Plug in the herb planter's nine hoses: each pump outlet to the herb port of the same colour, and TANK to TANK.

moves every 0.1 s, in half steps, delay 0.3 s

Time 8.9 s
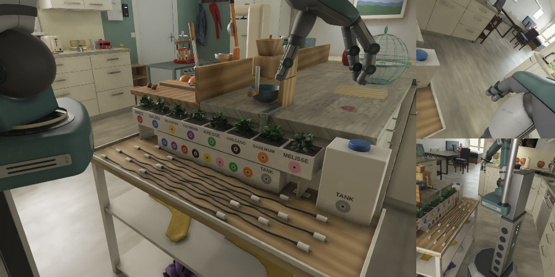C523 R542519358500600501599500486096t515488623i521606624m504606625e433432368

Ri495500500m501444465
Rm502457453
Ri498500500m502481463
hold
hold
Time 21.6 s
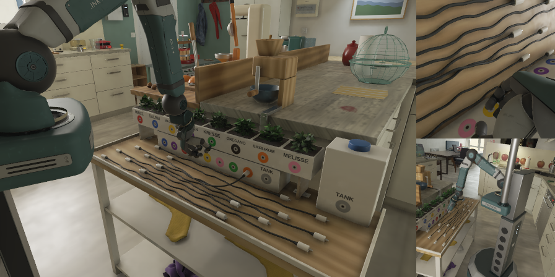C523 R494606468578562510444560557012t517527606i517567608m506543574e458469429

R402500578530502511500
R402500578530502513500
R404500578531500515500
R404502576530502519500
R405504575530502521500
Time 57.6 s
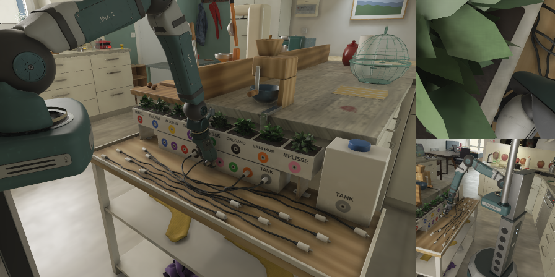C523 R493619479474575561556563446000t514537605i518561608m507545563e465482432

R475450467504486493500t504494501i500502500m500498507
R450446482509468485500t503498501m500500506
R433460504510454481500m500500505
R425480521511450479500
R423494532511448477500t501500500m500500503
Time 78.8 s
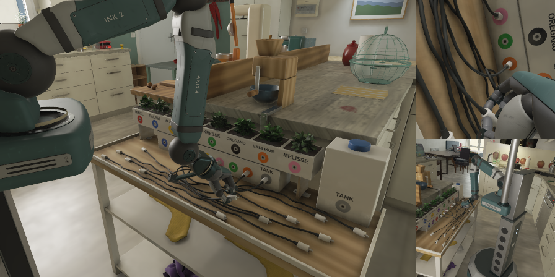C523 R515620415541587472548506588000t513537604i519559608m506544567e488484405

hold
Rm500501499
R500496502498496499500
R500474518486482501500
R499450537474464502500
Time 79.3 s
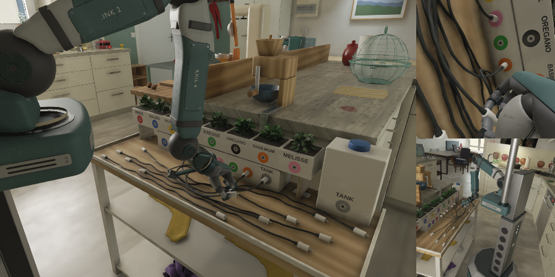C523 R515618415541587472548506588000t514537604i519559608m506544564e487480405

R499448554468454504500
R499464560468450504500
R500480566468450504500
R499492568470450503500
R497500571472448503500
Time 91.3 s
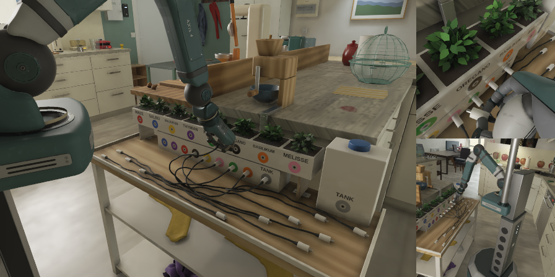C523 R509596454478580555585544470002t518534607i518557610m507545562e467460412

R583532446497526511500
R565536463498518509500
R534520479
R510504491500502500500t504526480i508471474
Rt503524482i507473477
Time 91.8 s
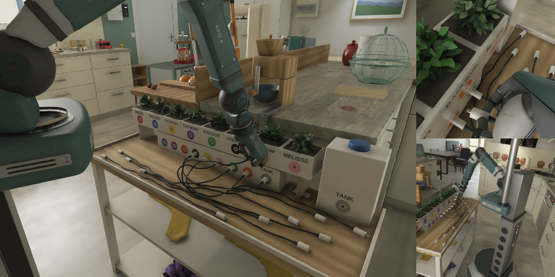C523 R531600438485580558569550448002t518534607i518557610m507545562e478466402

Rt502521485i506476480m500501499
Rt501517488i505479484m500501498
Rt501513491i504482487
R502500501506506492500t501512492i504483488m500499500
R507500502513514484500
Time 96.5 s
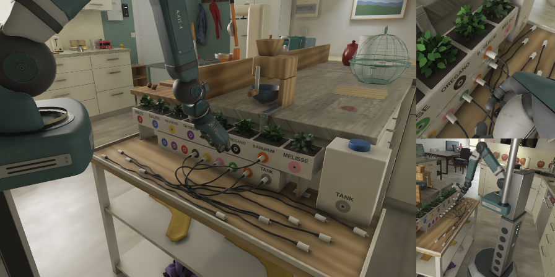C523 R497590452481576562583546469013t517527606i517567608m506544574e460454410

R388500555501454487500
R388500555501454489500
R387500557503454489500
R386502555505454488500
R387506553505454488500
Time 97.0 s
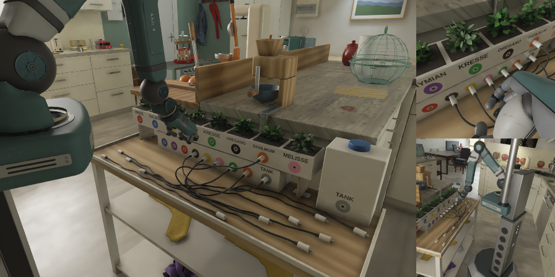C523 R468590465467579552593535506013t517527606i517567608m507544574e448454420

R391512552507456488500
R399528550507458488500
R408544546507460488500
R426562535507468488500
R443576527508474490500
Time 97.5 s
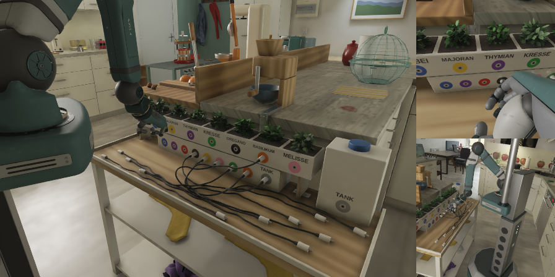C523 R441592478458581540586523545013t517527606i517567608m507544574e434458431

R456584521506478490500
R463584517506480490500
R478556510505488495500
R490522502
hold
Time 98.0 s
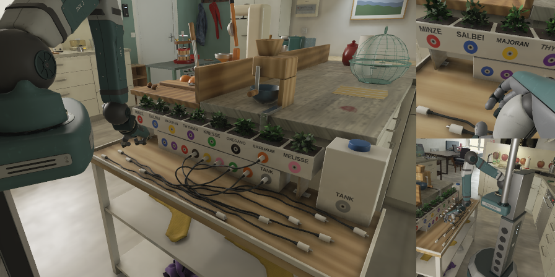C523 R425610485457584533573512567013t517527606i517567608m506544574e428479446

R500498498500500500500
R500502500
R491518513503494497500t500503499i500496499
R478536526507488494500t500502500i500498500
R475544531507488494500t501505499i501495498m500500499
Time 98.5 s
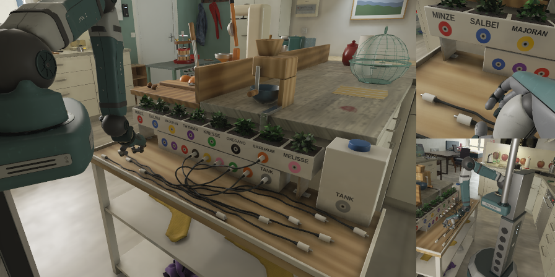C523 R423615486457584533571509570013t517527606i517567608m507544574e427482448

R481542523507490494500t500500501i500501500m500500501
R491536513i500501500
R495530505
R499518502t500499500
hold
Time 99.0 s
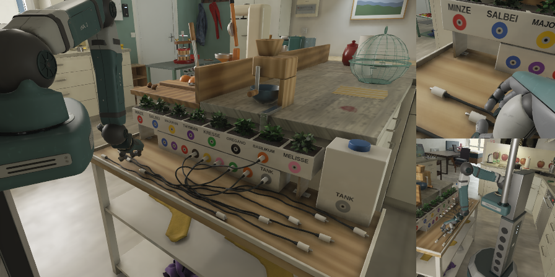C523 R418624492458585533565502576008t517530606i518564607m507544574e424494453

hold
hold
Rt500503500i500497501
Rt500505500i500496501
Ri500496501
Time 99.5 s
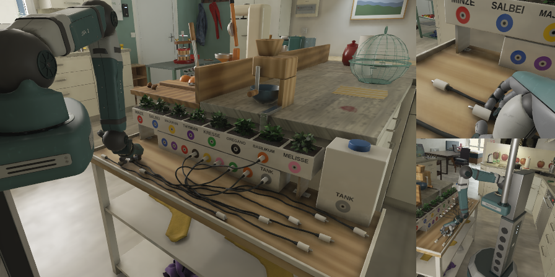C523 R418628492458585533565502576010t517529606i518565607m507544575e424496453

Ri500495500
Rt500502500i500495500
Ri501494500
Rt501506496i502491495m500500499
Rt503519488i504481487m500500497
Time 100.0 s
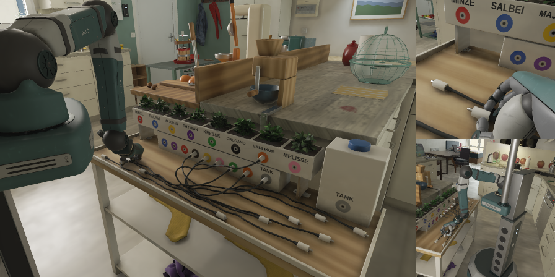C523 R418628492458585533565502576004t517533607i518562608m507544575e424496453

Rt504529479i506474478
R500482500t504529479i506474478m500500497
R500460500499502502500i506473478m500500497
R507450504495512512500t504527481i506474480m500500497
R515450511492526525500t503523484i505477483m500500497
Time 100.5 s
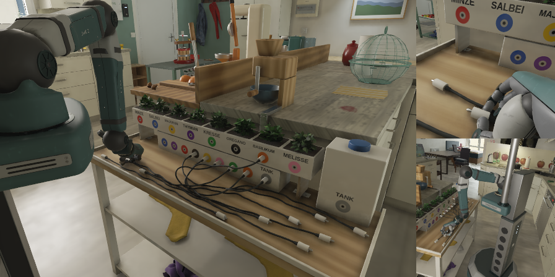C523 R418627492458585533565502576001t517534606i519558608m507544572e424495453

R521460517489538532500t503519488i505480487m500500497
R525472518488542534500t502515490i503483489m500500497
R530482519488542534500t502513492i503485491m500500497
R533488523487544532500
R533494525487544532500t502516490i503483489m500500497
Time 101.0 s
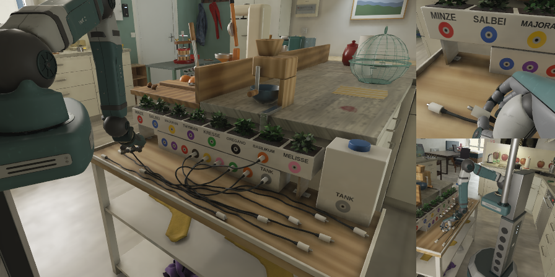C523 R421617494452580537575516564001t517536606i518559608m507544568e425484449

R535498524487546530500t502518489i503481488
R537500524489546530500t503521486i504479485m500501498
R537500524488546528500t504523484i506477482
R535502524488548528500t504526481i506475479
R535504524488548526500t504528479i507473477
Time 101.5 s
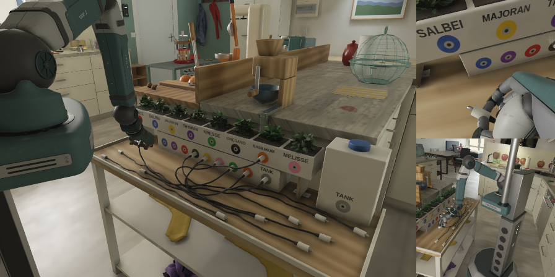C523 R429613501447568551584549523001t517535606i518558608m507544563e429479447

R533508523488548526500
R530514521487548524500
R528524520487550524500
R525530518487548522500
R517524512491534515500
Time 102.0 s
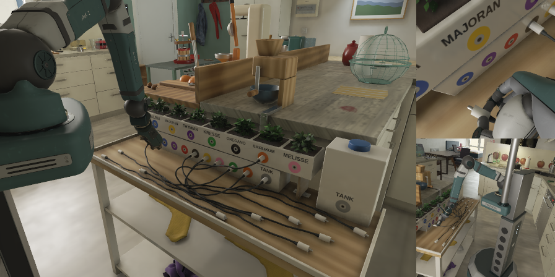C523 R437614508455562564573567486001t518536606i518559608m507545563e432480447

Rt504525481i507474479
Rt503522484i505477482m500501498
R502498500t503519487i505480486
Rt502515490i504483489m500501498
Rt501513492i503485491
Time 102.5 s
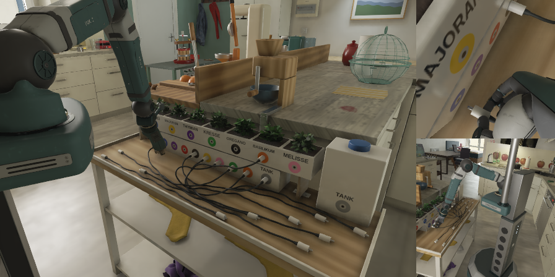C523 R442620512468562572553574459001t518536606i518559608m507545563e433486449

Rm500500501
R505498505498502500500
R511498510495506503500
R514498515
R514500515498502500500
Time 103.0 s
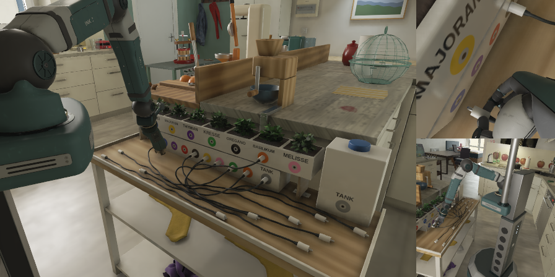C523 R442620512468562571553574459002t518535606i518558608m507546561e433486449

R512500516
R512500514
R509498512500500500500t502515492i503484490m500499501
Rt504518489i504481487
Rt505521487i505479485
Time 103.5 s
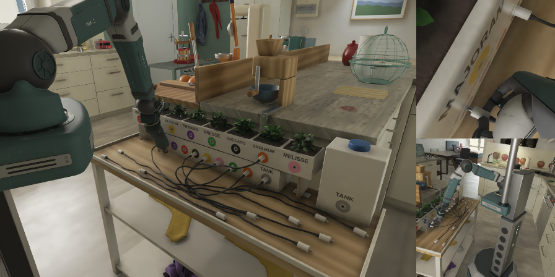C523 R445620515470564571551573455002t516535606i518558608m507546562e435488449

Rt505523485i505476482
Rt506526482i506474479
R504498507498502500500t507528480i507473477
R507496511497504503500t507528479
R509494512497506503500
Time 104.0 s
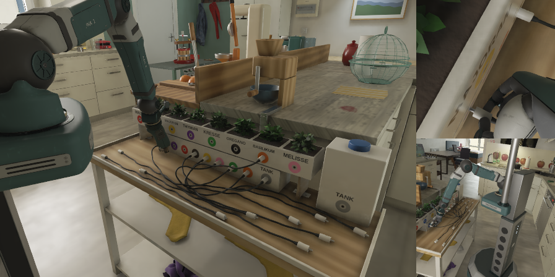C523 R446619516470564570551573455001t516535606i518558609m507545563e435488449

hold
R506498509498502500500
hold
hold
R504500509502502500500
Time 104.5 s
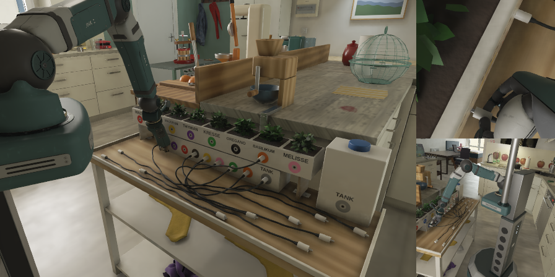C523 R447619516471565570549573452001t515536606i518559609m507545563e435487449

R506500515505512503500
R509500518505522505500
R512498524505520505500
R513498528505514503500
R514496530
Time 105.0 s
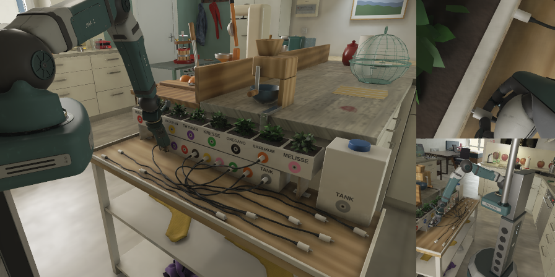C523 R447619516474565572546574450001t514536606i518559609m507545563e435488449

R513496526500504500500
R512494524
hold
R512494522
Rt510526481i507472477
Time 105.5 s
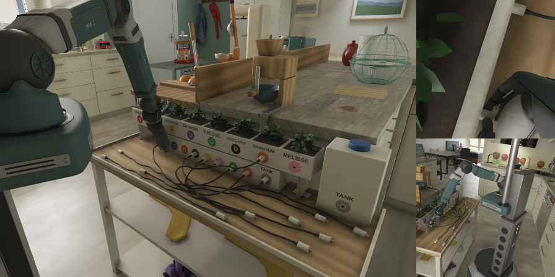C523 R448619518478563574540575447000t512537605i518559608m507545563e435489449

R511494520t508520487i505477484
R506498509502500500500t503507497i502491496
R500500500t501499500i500501500
R498500499t501497500i500503500
R499498496t500495501i499505499
R499488478t503491501i499508499m500499505
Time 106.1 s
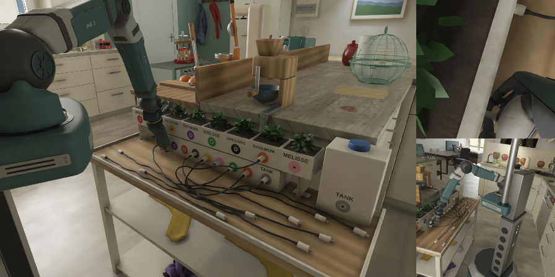C523 R448619518479563575539576448001t511536605i518559609m507545563e435489449

R498472457501496498500t505491501i499506499m500499506
R497458447504482493500t505495501i499503500m500500506
R496452450505466486500t504499501m500500506
R498460449507454480500t502501500i500499500m500500505
R495472448509450477500m500499504
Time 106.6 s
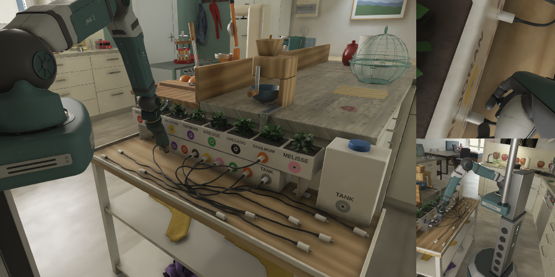C523 R448615512478562575541576449014t514527606i517568608m507544567e435484448

R494484442508450475500
R495494437506450474500
R494498435505450472500
R492500436505450470500m500500501
R492500434505452470500
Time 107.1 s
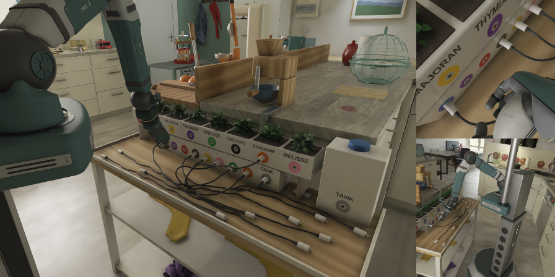C523 R446607498460564566571567478013t517527606i517567608m507543573e436472441

R490500435504452468500
R490500436504452466500
R491502438504454466500
R489508441504456466500
R490516445501456465500
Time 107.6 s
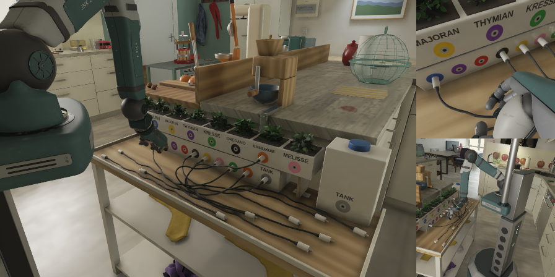C523 R444607480454574549588544517013t517527606i517567608m507543574e439470439

R491528455501456463500
R493534465501458465500
R495526479500474477500
R498510492500490492500
hold
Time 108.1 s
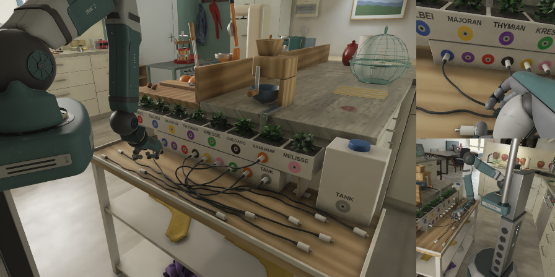C523 R442612465464587533583515553013t517527606i517567608m507543574e442475441

hold
R494522516500498502500
R489544530t501503499i501496498m500500499
R487552530501498504500t500501500i500499500m499500500
R489546523500498502500t501505499i501495498m500500499
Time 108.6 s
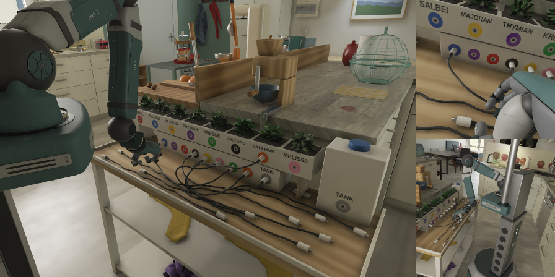C523 R442615464467589530580509560013t517527606i517567608m507543574e443479443

R495536512t500499501i500501501m500501500
R499528504t500503499i500496499m500500499
R500518500t500499501i500502501m500500501
Ri500501501
Ri500502501
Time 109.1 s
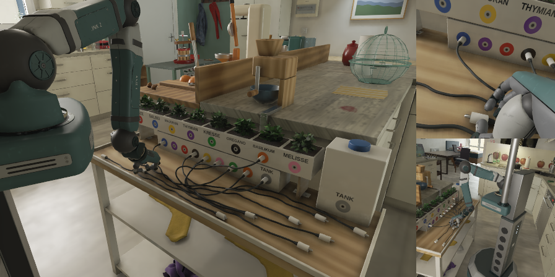C523 R439626470465589530578510561009t518530606i518564607m506543574e441491448

Ri499502501
Ri499503501
Rt500505500i500497501
Ri500496501
hold
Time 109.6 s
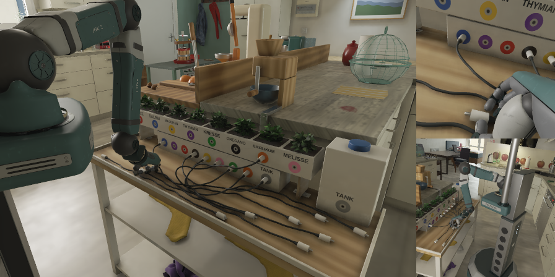C523 R439628470465589530578509562009t518529606i518563607m506543574e442493449

Rt500503500i500495500
Ri500495500
Rt500500498i500496498
Rt501513492i503485491m500500498
Rt503524483i505476482m500500497
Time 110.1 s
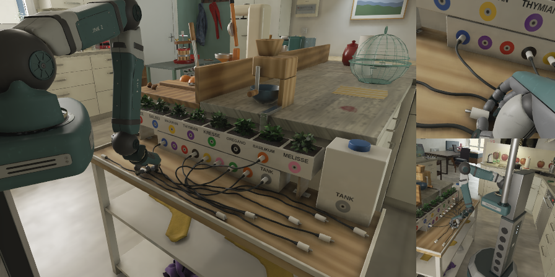C523 R440627470466589531578509562003t518534607i518561609m506543574e442493449

R498494499t504528480i506473479m500500497
R498474499499502502500m500500497
R499454504498508509500i506473479m500500497
R506440515499522519500m500500497
R513442526497534528500m500500497
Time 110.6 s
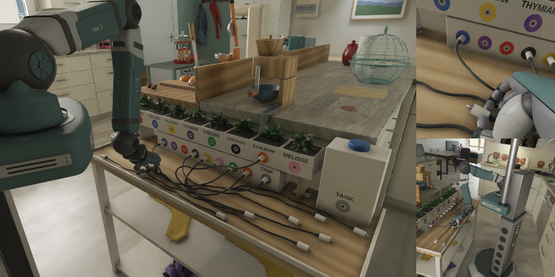C523 R439625470465589530579510561000t518536606i519559608m507543571e442490448

R517454533496542532500
R518468539496546534500t504526479m500500497
R521482544496546534500
R524492548496546532500i507473478m500500497
R527498549493546531500
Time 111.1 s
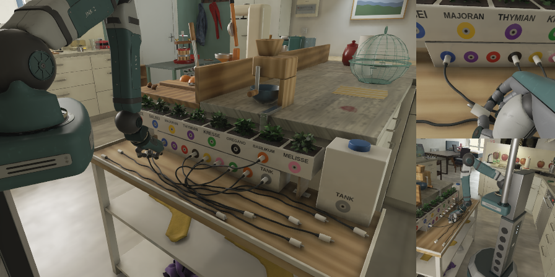C523 R441613476456581539588529539000t518537606i518559608m507543567e440477443

R527500551493548531500
R527500551495548528500m500501499
R525506549494548526500
R524514546492550527500
R520526540492550527500
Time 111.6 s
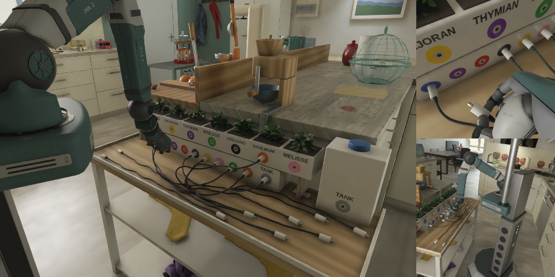C523 R447611489455570555584555499000t519537606i518559608m507543564e440474441

R517540537492550525500
R514544530493544520500
R510526514
R505506503499508502500
hold
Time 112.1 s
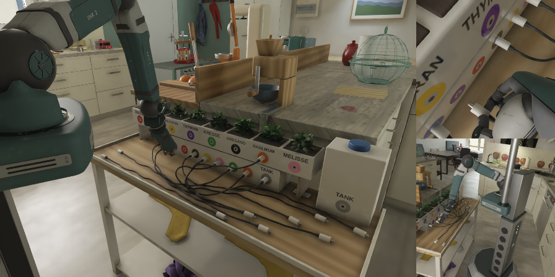C523 R453618501467565568560570462000t519537606i518559608m507544563e441480444

hold
R505498505494490500500
R509496510487484499500
R512498514489488499500
R514500515
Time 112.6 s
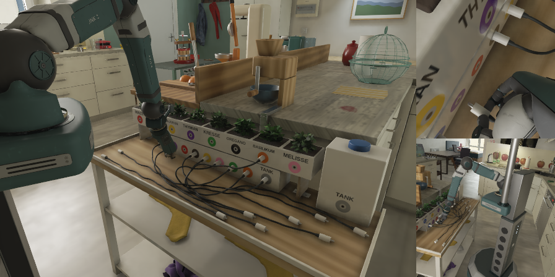C523 R454620503469566568556570457000t519537606i518559608m507544563e441484446

R514500515
R512498516
hold
R506498509
hold
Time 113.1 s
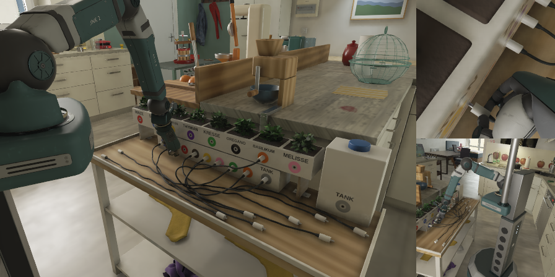C523 R457620505466570563559568456000t518537606i518559608m507544563e442485446

hold
hold
R507498513497508503500
R509498520493516506500
R512496524495516505500
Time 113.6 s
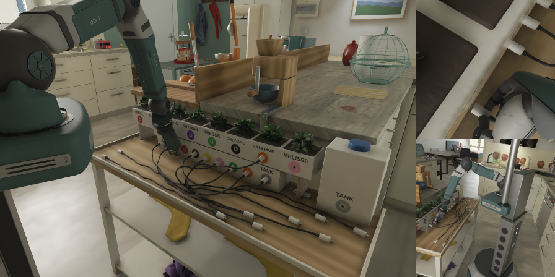C523 R457619506466570563559568456000t518537606i518559608m507544563e443485446

R513496526497510503500
R512496522
R513496526500502500500
hold
hold
